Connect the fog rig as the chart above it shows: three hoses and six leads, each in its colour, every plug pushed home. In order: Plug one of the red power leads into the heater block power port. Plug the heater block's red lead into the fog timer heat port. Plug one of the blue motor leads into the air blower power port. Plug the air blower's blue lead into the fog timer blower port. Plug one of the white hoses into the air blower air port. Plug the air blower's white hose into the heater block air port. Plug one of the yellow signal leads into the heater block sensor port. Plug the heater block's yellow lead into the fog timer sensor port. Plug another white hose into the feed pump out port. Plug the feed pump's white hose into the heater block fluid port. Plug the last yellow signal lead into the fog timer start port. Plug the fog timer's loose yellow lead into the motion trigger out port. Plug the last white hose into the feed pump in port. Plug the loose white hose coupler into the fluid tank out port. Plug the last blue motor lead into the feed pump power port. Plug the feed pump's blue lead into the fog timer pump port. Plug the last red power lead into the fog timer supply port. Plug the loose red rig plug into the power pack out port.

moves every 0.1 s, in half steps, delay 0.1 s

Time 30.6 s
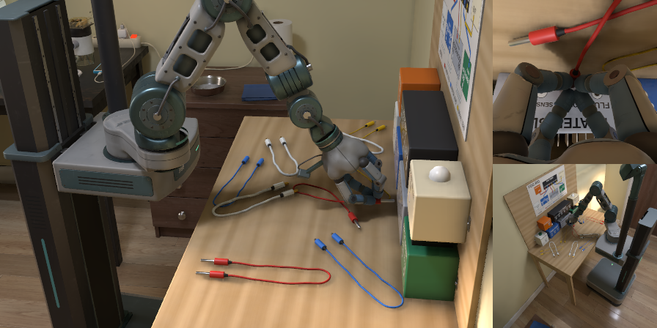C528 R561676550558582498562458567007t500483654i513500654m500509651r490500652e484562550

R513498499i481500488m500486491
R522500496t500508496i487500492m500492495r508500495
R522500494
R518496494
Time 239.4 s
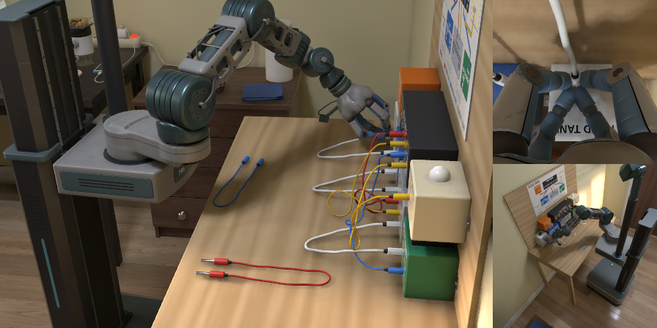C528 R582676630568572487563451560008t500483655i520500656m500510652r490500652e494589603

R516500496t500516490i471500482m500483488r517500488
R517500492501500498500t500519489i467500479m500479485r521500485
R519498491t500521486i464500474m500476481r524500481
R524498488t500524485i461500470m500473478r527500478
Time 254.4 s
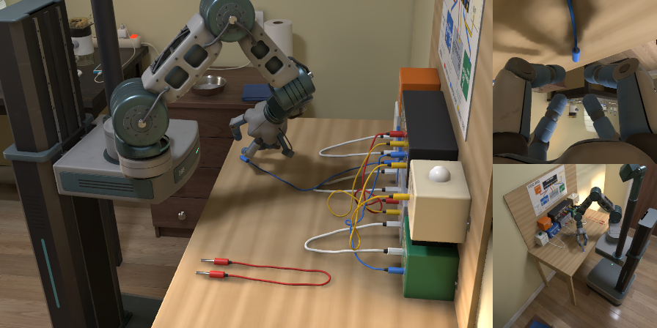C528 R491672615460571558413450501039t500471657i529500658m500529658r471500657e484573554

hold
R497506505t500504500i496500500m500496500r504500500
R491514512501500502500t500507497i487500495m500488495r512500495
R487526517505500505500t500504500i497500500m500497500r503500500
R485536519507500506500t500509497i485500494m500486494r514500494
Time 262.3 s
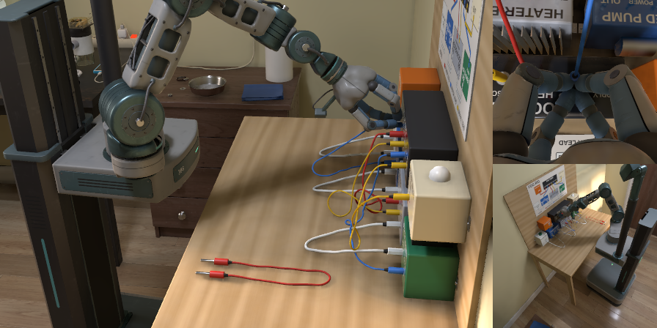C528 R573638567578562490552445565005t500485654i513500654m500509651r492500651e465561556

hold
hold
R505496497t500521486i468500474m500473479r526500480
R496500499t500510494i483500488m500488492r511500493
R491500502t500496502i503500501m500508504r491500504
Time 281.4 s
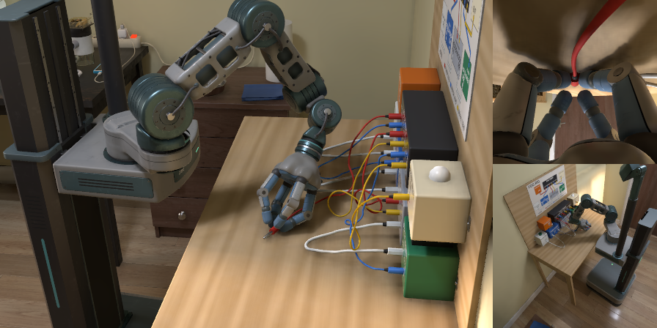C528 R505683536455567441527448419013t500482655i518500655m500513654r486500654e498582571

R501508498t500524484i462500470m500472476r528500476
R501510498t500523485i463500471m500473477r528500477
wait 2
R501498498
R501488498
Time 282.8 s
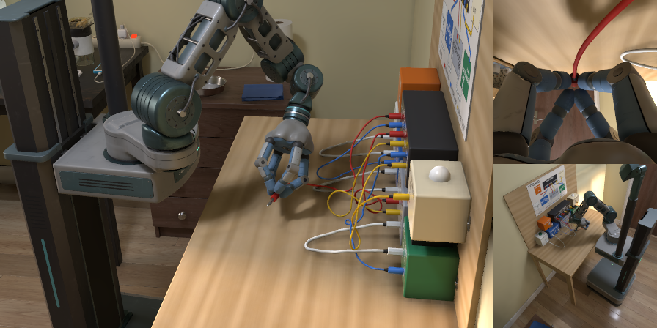C528 R506666548473568432548448429008t500482654i517500654m500509651r490500651e485569579

R518456571498442499500t500522486i465500474m500475480r525500480e453476535
R525462571500442500500t500524484i462500470m500472476r529500476e460478527
R527464569500444500500
R530466566498444499500t500522486i465500473m500475479r526500479
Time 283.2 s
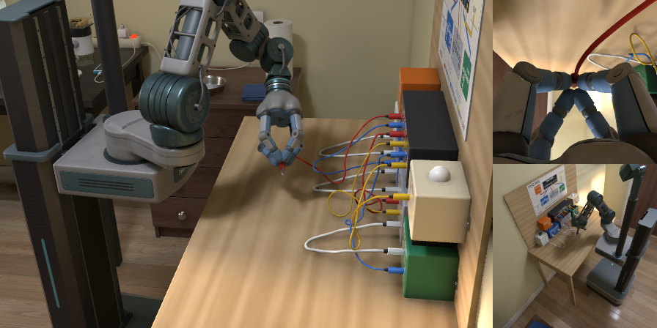C528 R511657563504568426573448456006t500483653i516500654m500508650r491500650e474563585

R536468566498444499500t500517490i471500480m500481486r519500486
R541470565498442499500t500512494i479500487m500488492r512500492
R545470564500442500500t500508497i485500492m500494497r507500497
R551472563500442500500t500511495i480500488m500489493r511500493
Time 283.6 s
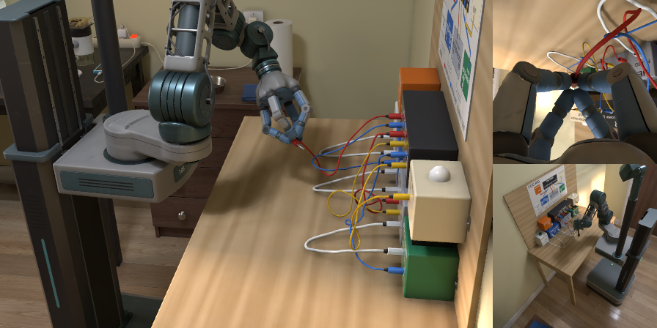C528 R519650578534567434584447490007t500482654i516500654m500508650r490500651e468559587

R560474564500442500500t500510495i482500489m500491494r510500494
R565476561500442500500t500514493i477500486m500486491r515500491
R573476561501442498500t500517490i473500482m500482487r519500487
R583478560501444498500t500520488i469500478m500478483r522500483
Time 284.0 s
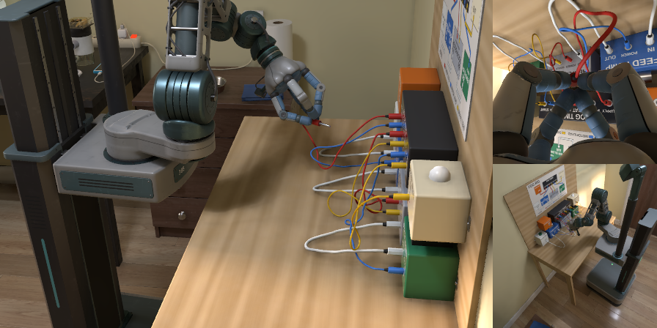C528 R532644592558568454582448526008t500482654i517500654m500508651r490500651e466556584

R593480556501448498500t500522486i466500474m500475480r526500480
R597482547501454498500t500524484i463500470m500472476r529500476
R596486536502464499500
R589490524502476499500
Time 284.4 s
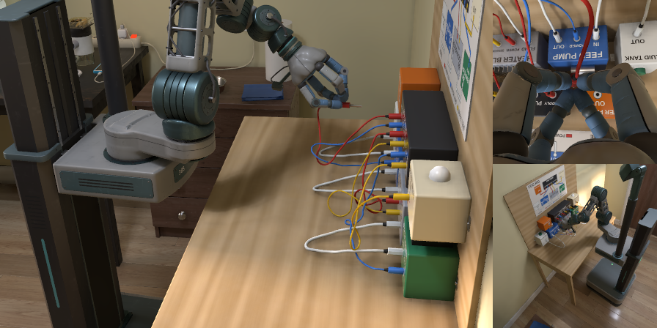C528 R551640604571567478566448554006t500483654i516500654m500507650r491500651e469555580

R571494513502488499500
R551498503
R532498498502498501500
R518500496t500522486i466500473m500475479r526500479
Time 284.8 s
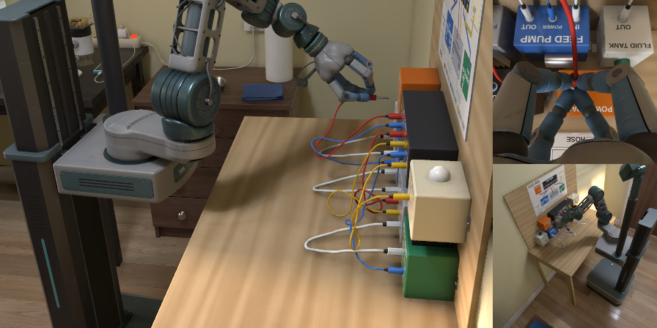C528 R567638608573567486560447561005t500483653i516500654m500507650r491500651e475557581

Rt500517490i472500480m500482486r520500485
R500500500501500498500t500512494i479500487m500488492r513500492
R500500500t500508497i485500492m500494497r507500496
Rm500494496
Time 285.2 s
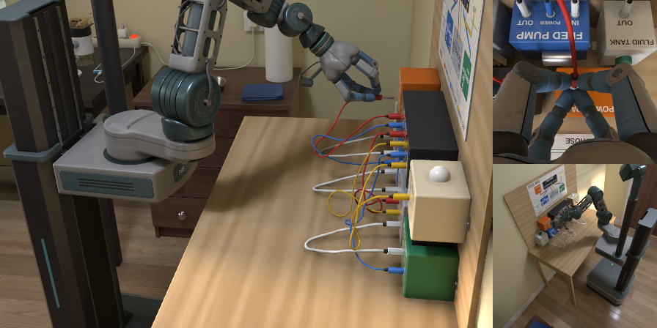C528 R569638608573567487559447561007t500482654i516500654m500508650r490500651e476557581

Rt500509496
R504504501500496500500
R508508502500492500500
R508506500
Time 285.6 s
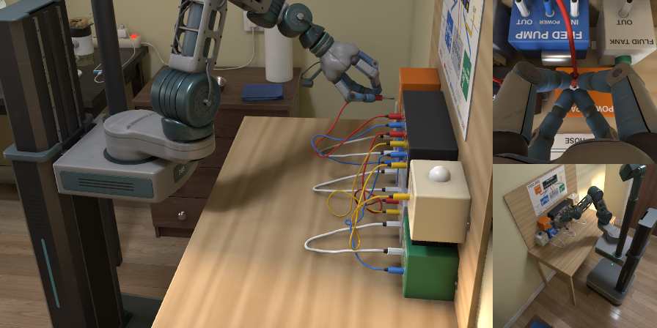C528 R569638608574567488558447562009t500481655i517500655m500509651r489500652e476557581

R509502498
R515500498
R522500496
R522498494
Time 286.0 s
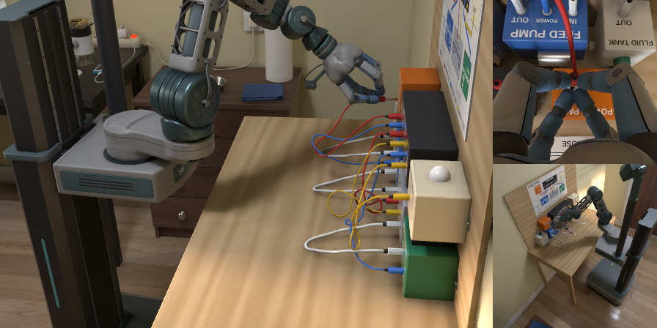C528 R572639608574567489557447563009t500481655i517500655m500509651r489500652e478557580

R523494492t500511494i482500489m500490494r510500493
R518498494t500510495i481500488m500483490r517500489
R515498498t500494505i506500505m500508506r493500506
R511500497t500493506m500507506
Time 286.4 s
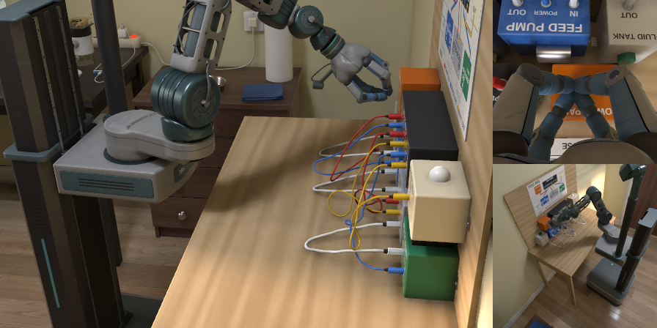C528 R576639607574567489557447563001t500489651i510500652m500509651r490500651e480558581

Rt500496504i504500504m500505505r495500505
R501498498501500498500t500501502i500500502m500500503r500500502
Rt500503501i497500501m500497501r503500501
R500500500t500504500i496500500m500496500r504500500
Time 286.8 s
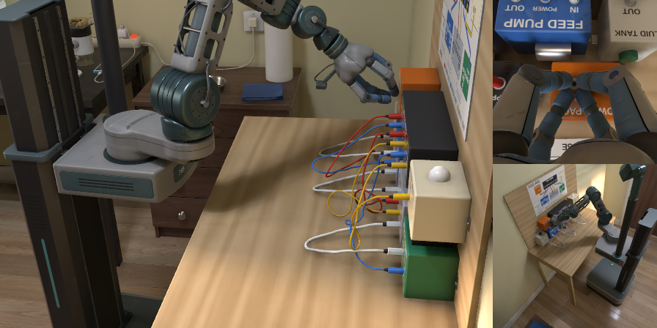C528 R577639606574566490557447563012t500483657i515500657m500515657r484500657e480558581

Rt500505500i495500500m500495500r505500500
Rt500505500i495500500m500495500r505500500
Rt500505500i495500500m500494500r505500500
Rt500506499i494500499r506500499
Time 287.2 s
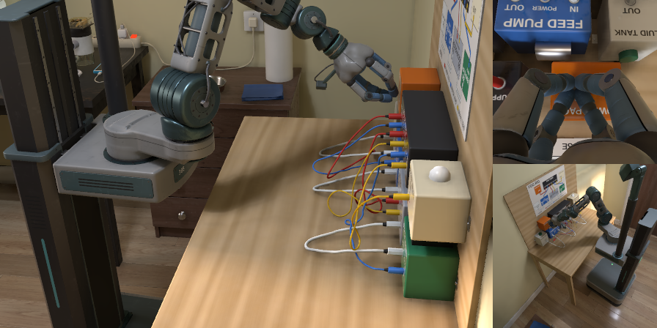C528 R577639606574566490556447563004t500488658i512500658m500511658r488500658e480558581

Rt500503498i495500497m500495497r505500497
Rt500501498i498500497m500498497r502500497
Rt500494499i505500498m500505498r495500498
Rt500488499i511500499m500512499r489500499
R496500499t500488500i512500500m500513500r489500500
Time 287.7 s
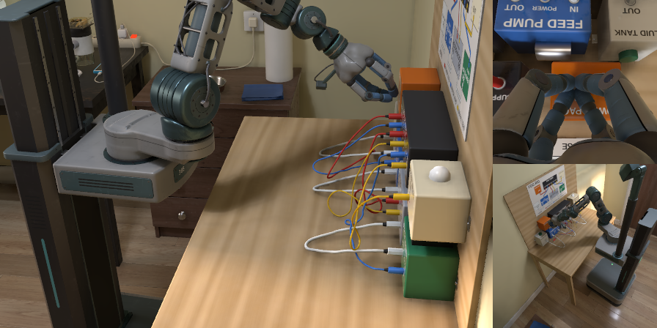C528 R577639606574566490556447563005t500487658i513500658m500512658r487500658e480558581

R492498500499502502500m500509500
R487496503500504506500r496500500
R486494505500504508500
R487494503500504508500
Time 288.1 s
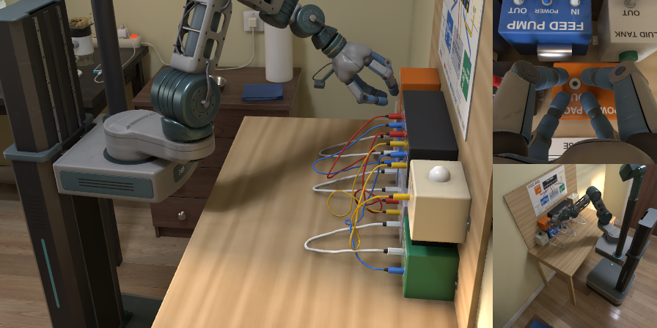C528 R576638606573568489558448562029t500476658i524500658m500524658r476500658e480558581

R489496501500504506500
R496498501
hold
hold
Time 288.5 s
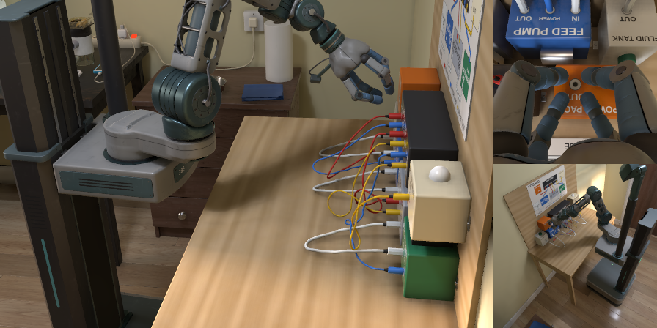C528 R574637607570571487562450561030t500476658i525500658m500524658r476500657e479557581

R496500501t500498500i502500500m500502500r498500500
R491500502t500496500i504500500m500504500r496500500
R487500503
R483500502
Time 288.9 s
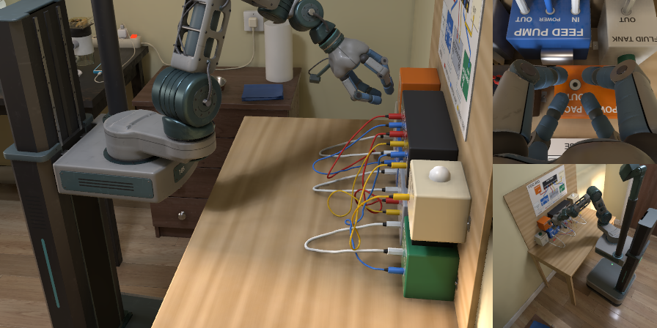C528 R573638607569571487562450561033t500474658i526500658m500526658r474500657e479557581

R481496503
R479496503501500502500
R480522505502500507500
R483558502503500513500
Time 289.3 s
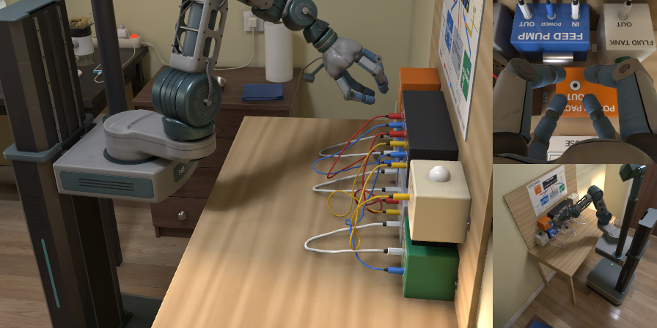C528 R569637608569571487562450560037t500472658i529500658m500528658r472500657e476556580

R496588501502500515500
R504602499502500515500
R509592498503500511500
R506572500502500507500
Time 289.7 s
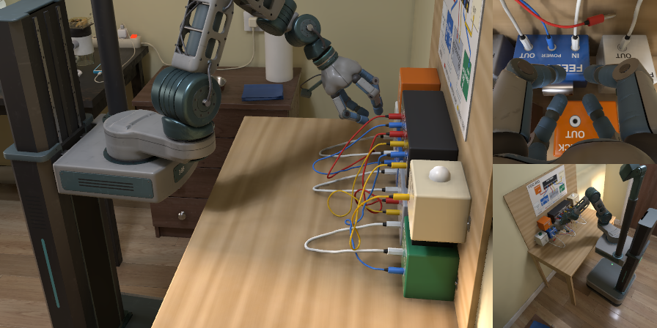C528 R567654608562578488567456560037t500472658i529500658m500528658r472500657e482560584

R502544499
R500524500
hold
hold
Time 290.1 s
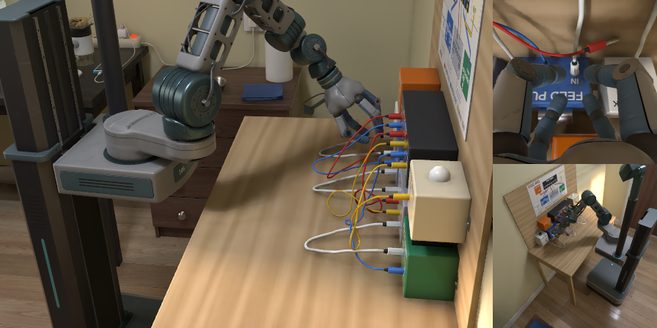C528 R568665608560580489568457559037t500472658i529500658m500528658r472500657e487564588

R500500500
hold
R500500500499498502500t500501500i498500500m500498500r501500500
R496498501499492504500t500505499i493500498m500493498r506500498
R491498504497484505500t500501500i499500500m500499500r501500500
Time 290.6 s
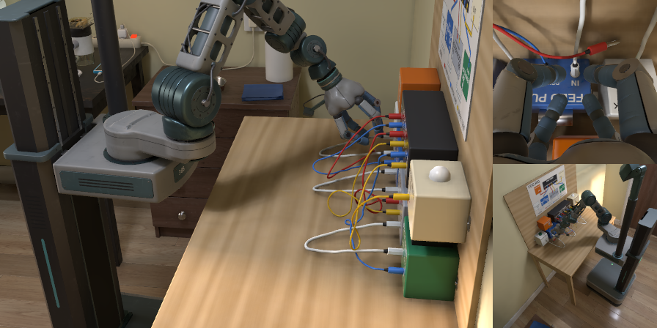C528 R568665608559580489568458560037t500472658i528500658m500528658r472500657e488564587

R488502507491470510500t500501500i500500501
R489504510488460513500t500499500i502500501r499500501
R493504511486454515500
R496502514484452514500
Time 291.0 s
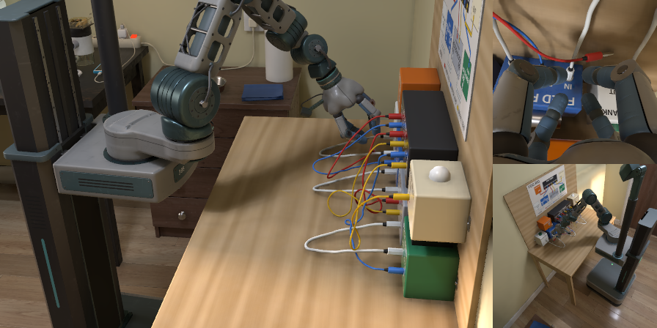C528 R566666609555583496557466574033t500474657i526500658m500526657r474500657e487562584

R498504514482452512500
R500506515482450512500
R502506515483450510500
R504506516481450507500
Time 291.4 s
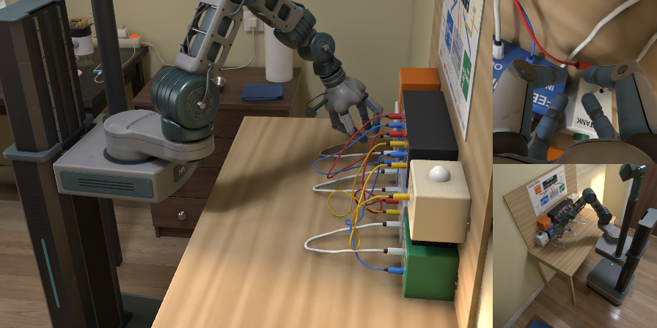C528 R565667612547588503529481594034t500474657i527500658m500526658r474500658e488562582

R504506516480452505500
R504506516480452505500
R504508516481450503500
R504508516481450501500
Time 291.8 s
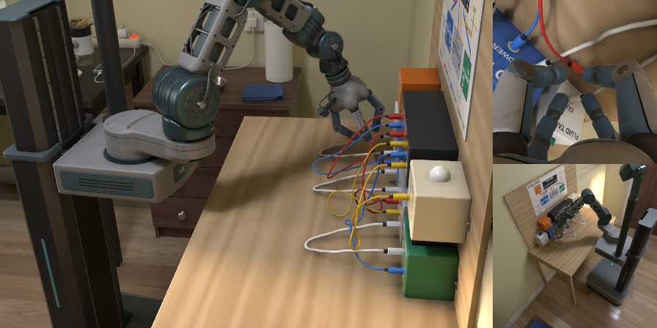C528 R566668616541591506494496600034t500474657i527500658m500526658r474500658e491564582

R508508515482450499500
R508510515482452499500
R508510515482454497500
R509510513485458496500
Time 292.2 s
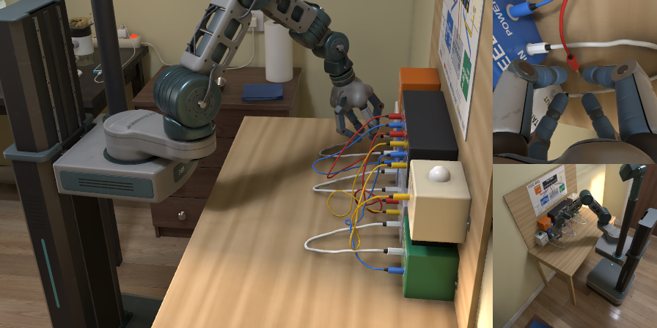C528 R567670619538592508458509590034t500474657i527500658m500526658r474500658e494566584

R510510509490470497500
R511510505494484498500
R508508502
hold
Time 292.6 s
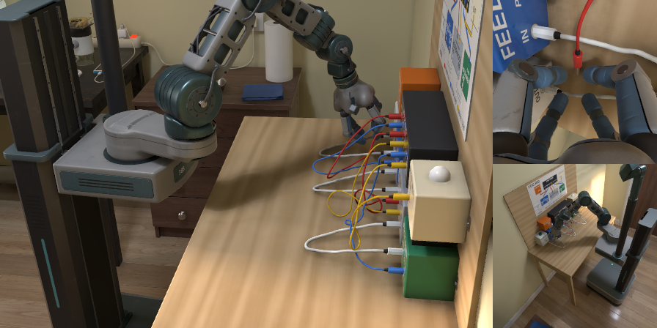C528 R569672621537592509439517577034t500474657i527500658m500526658r474500658e497568586

hold
hold
R499510496
R500520494e503516495
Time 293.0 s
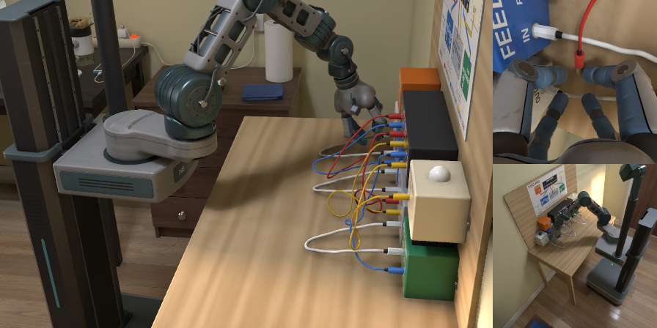C528 R570673621538592509439518577034t500474657i527500658m500526658r474500658e497568586

R503524490e507516496
R503524488
R505522491
R505518489
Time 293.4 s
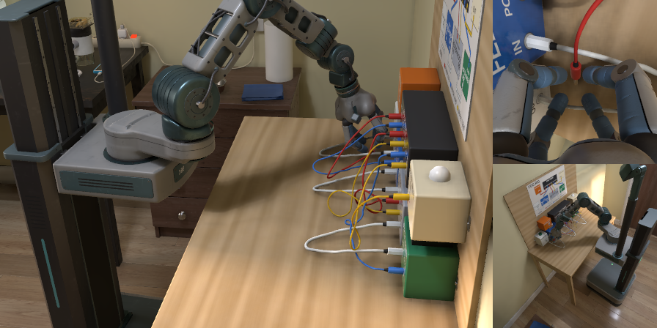C528 R570678619538592509439518577034t500474657i527500658m500526658r474500658e498571586

R503512488
R503510490
hold
Ri500500499
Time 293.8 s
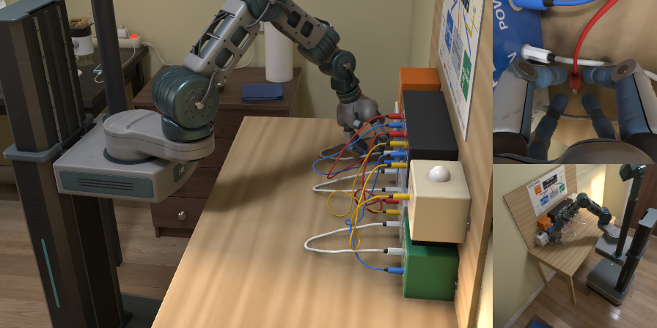C528 R571681617538592509439518577034t500474657i527500658m500526658r474500658e500572585

R501500498
hold
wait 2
Rt500511500i489500500m500488500r512500500
hold
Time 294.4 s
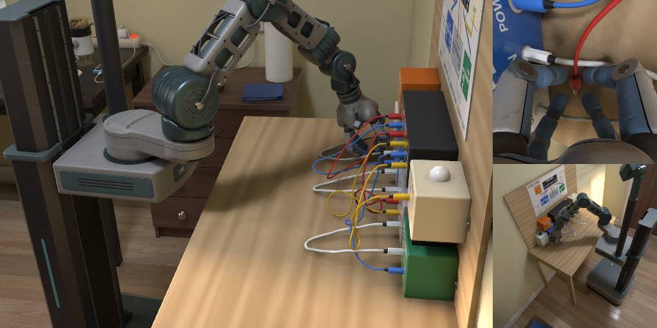C528 R571681617538592509439518577034t500474657i527500657m500526658r474500658e500572585

Rt500508500i489500501m500494500r506500500
Rt500502499i498500499m500498499r502500499
Rt500515492i478500488m500480489r519500489
Rt500526485i463500475m500465477r535500477
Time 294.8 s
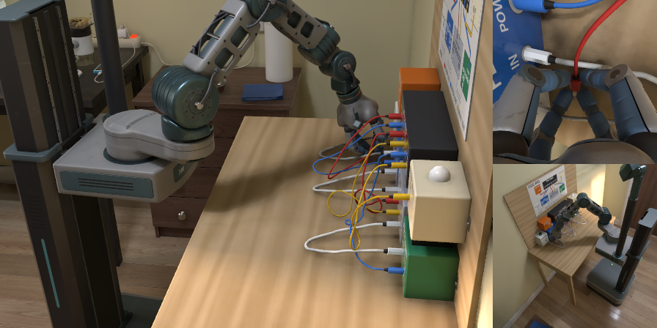C528 R571681617538592509439518577017t500481659i521500660m500517658r483500658e500572585

R501500498502498499500t500531480i456500466m500462470r538500470
R501502498509496498500i456500466
R499502496508496500500i457500467m500466472r533500473
Rt500528481i458500468m500467473r532500474
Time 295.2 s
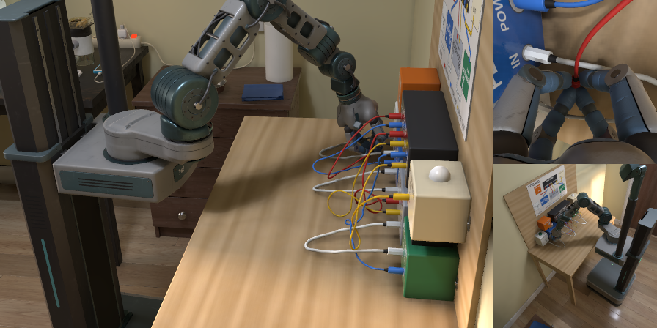C528 R571681617538592512438516577007t500483657i519500658m500509654r492500653e500572584

R500502500t500528482m500468474r531500475
hold
hold
R499490504
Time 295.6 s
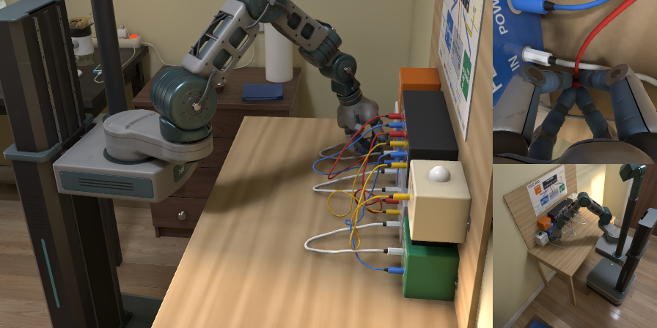C528 R571681617538592514437514577006t500483657i519500658m500509654r492500653e500572583

R496478507
R490466506504506499500
R483456502506514500500
R482450497512526501500
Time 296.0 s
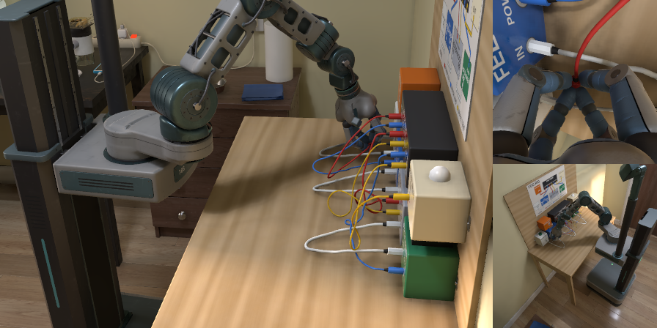C528 R569675618539591514440513579006t500484657i519500658m500509654r492500653e498570582

R480452497516538502500
R481456495520544503500
R483462493520544501500
R485466494521544499500
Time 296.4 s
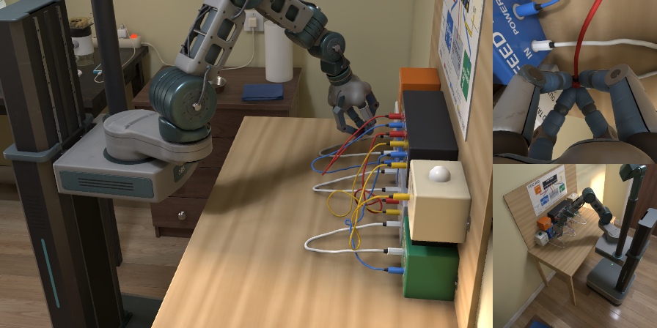C528 R565665617542590514464502593006t500484657i519500658m500509654r492500653e490563579

R487468494521546497500
R488468493522546496500
R488470493520544493500
R489472493520544493500
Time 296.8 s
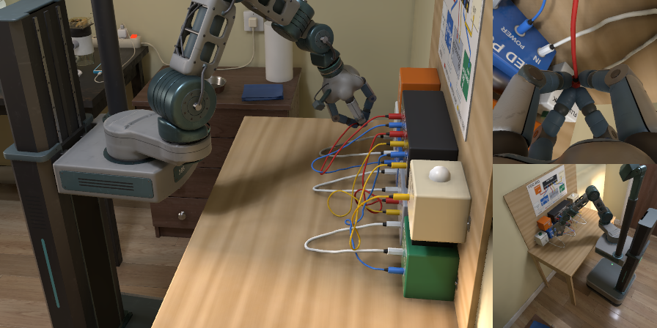C528 R563658615549586513496487599006t500484657i519500658m500509654r492500653e484559576

R489474493521546491500
R491474494519546491500
R491472494518544488500
R494472492518544486500
